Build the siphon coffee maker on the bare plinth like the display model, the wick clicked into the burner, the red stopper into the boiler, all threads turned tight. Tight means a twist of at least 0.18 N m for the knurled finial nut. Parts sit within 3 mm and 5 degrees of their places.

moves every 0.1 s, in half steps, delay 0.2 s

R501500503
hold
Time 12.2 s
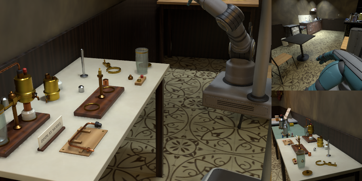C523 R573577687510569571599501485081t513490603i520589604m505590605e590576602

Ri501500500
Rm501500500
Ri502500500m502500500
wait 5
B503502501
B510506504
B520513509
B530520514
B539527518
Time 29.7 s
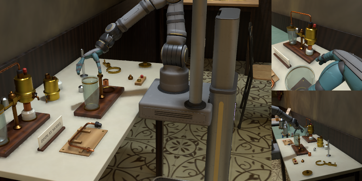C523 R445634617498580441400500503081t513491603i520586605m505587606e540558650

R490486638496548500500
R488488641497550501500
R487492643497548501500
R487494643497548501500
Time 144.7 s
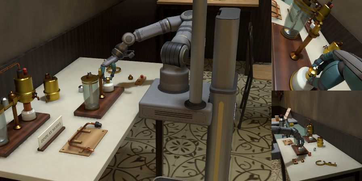C523 R461659656495599487407491464021t512523604i521558605m505555604e562596683

R497484492515500492500t498503500i500499500m500497500
R498488495512500495500
R499492497508500497500m500498500
hold
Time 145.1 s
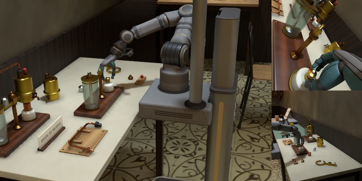C523 R461656655499600496407498463031t513517605i520560606m505562606e559588680

R498498499503500499500
hold
hold
R499500502
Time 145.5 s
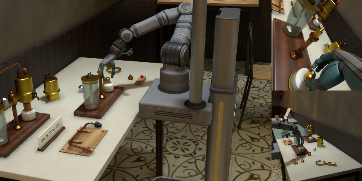C523 R461655655501600500407500463028t513518605i520559606m505560606e558586679

R499498502
R500494500
R504488497499502502500
hold
hold
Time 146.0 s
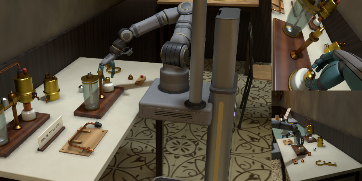C523 R461655655501600500407501463028t513519605i520559606m505560606e558585679

hold
hold
R498500499t500504500i500496500m500496500
R499500497500498500500t500506500i500494500m500494500
Rt500506500i500494500m500494500
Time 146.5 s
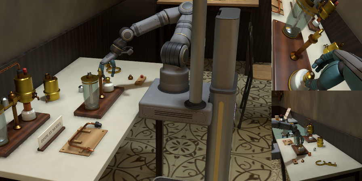C523 R461654654500600500407500464028t513519605i520559606m505560606e559585678

Rt500506500i500494500m500494500
Rt499506500i500494500m500494500
Rt499506500i500494500m500494500
Rt500502499i500498499m500498499
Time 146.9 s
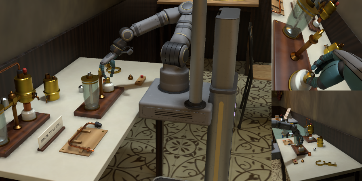C523 R461654654500600500407500463016t513525605i520553606m505553606e559585678

Rt501506498i499497499m500496498
R498502504
R497500505
R494500508t500505498i500498499m500496498
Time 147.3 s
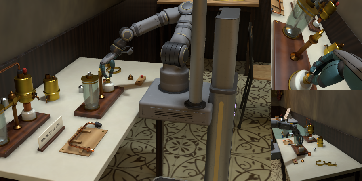C523 R461654654500600500407500463007t513530604i520548605m505550606e559585678

R494500508m500497499
Rt500503499
hold
hold
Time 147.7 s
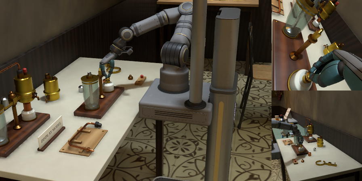C523 R461654655500600500407500463000t514534603i519546604m505546604e559586679

R499500502499500502500
R500500504496500504500
R502502505492500507500
R502502505488500507500
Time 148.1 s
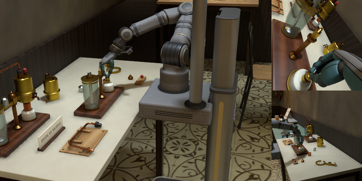C523 R461654655500600499407499463000t514535603i520546604m505545604e559586679

R502502505487500509500
R502500505487500509500e523546512
R502500505488500507500
R502502505490500506500
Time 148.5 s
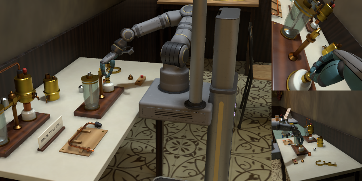C523 R461654656496600494407494463000t514535603i520546604m505545604e561590680

R500504504
R501508503
R500508500
R500510500
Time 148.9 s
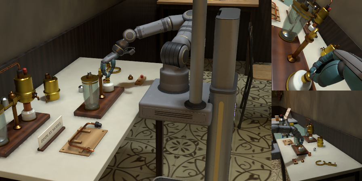C523 R461654656492599488407488464000t514535603i520546604m505545604e565596682

R498510499
hold
hold
hold
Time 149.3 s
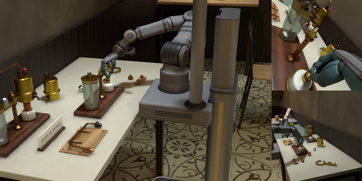C523 R461654657491599488408488464000t514535603i520546604m505545603e565596682

R499510497
R500512496
R500514496
R500516496
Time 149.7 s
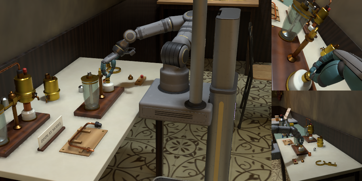C523 R461654657491599488408487464000t514535603i520546604m505545603e565597682

R497518496
R497518496
Ri500499500
Rt500503499
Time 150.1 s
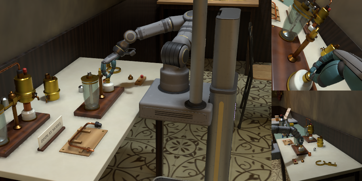C523 R461655656491599488408487464000t514534603i520546604m505544603e565596682

Rt500505499i499498500m500500501
Ri499497499m500499500
Rt500506498
R498510499498500499500t501508497i499496498m500498499
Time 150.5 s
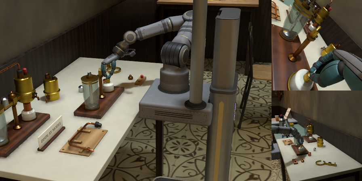C523 R461656656491599488408488464000t513535603i519546605m505544603e564596682

Rt501509497i499495499
Rt501510496i499495498m500497499
Rt501510496i499494498
R498512499t501510496m500496499
R498516499t500505498i499496499m500499500
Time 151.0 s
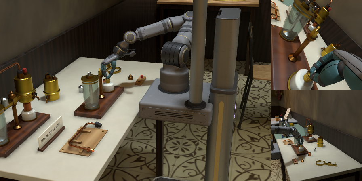C523 R461656656491599488407487464000t514536603i519546605m505544603e565597682

R499518497t500501500i500498500m500501501
R497520496
R497522496
hold
R499520497
R499514497
R499508497
R499502497
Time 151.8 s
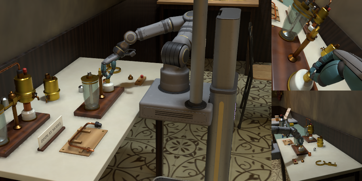C523 R461656656491599487407487465000t514536603i520546605m505543603e564597682

R499498497
hold
Rm500501501
Rt500503500i499497499
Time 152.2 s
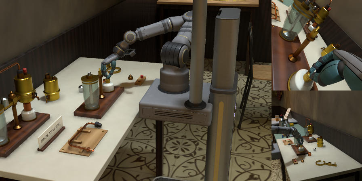C523 R461656656491599487407487464000t514535603i520546605m505543603e565597682

hold
Rt500503499
hold
Rt499497500i500501500m500504501
Rt499488501i501509500m500512501
Rt499483501i501514500m500517501
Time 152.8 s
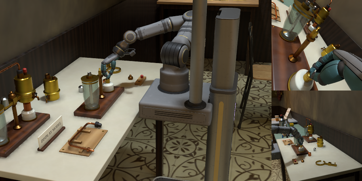C523 R461655656492599488407488464000t514536603i520546605m505543604e565596682

Rt499485501i500514500m501516502
Ri500508500
Rm500503500
hold
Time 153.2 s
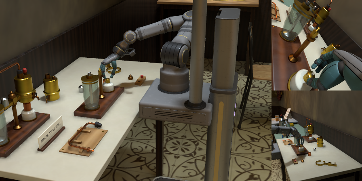C523 R461655656492599488407488464028t512520604i520560605m506560605e565596682

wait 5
R497502501504500497500
R496504500507500495500
R494508499513500491500
R494512499517500488500
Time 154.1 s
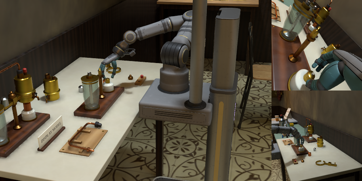C523 R461656656493599489407489464030t512518604i520560605m505561605e564595681

R495512497517500488500
R496510498514500489500
hold
hold
